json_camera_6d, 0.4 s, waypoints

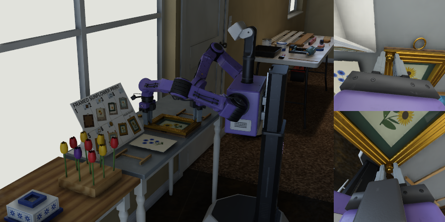R 175 45 2367, 0 94 34, -49 -30 82, 24. L -108 60 2322, 0 94 34, 57 -28 77, 24. Base. Camera 881, 0 -94 -34
{"right": {"position": [0.175, 0.045, 2.367], "rotation": [-0.874, 0.160, -0.460, -0.487, -0.295, 0.822], "gripper": 0.024}, "left": {"position": [-0.108, 0.060, 2.322], "rotation": [-0.819, -0.194, 0.540, 0.574, -0.276, 0.771], "gripper": 0.024}, "base": [0.000, 0.000, 0.000]}

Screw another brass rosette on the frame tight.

{"right": {"position": [0.175, 0.045, 2.368], "rotation": [-0.920, -0.135, 0.369, 0.393, -0.307, 0.867], "gripper": 0.012}, "left": {"position": [-0.108, 0.061, 2.323], "rotation": [-0.048, -0.334, 0.941, 0.999, -0.016, 0.045], "gripper": 0.013}, "base": [0.000, 0.000, 0.000]}
